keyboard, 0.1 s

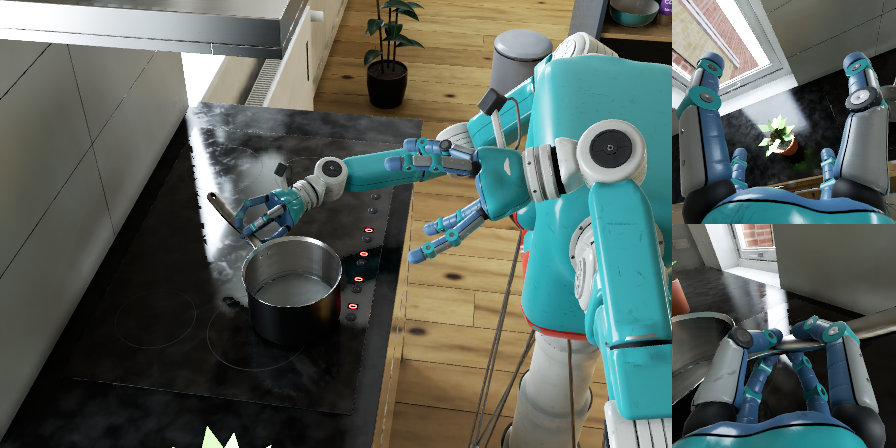R -180 1013 1163, -74 8 -67, -37 78 50, 7, tips 0 -11 122, 20 0 121, 0 10 122, -14 0 122. L 83 572 714, -93 33 13, 1 -33 94, 126, tips 0 73 123, 73 0 123, 0 -73 123, -73 0 123. Camera 1132, -1 65 76, 100 1 0

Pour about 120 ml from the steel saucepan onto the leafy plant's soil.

R> r4 x7
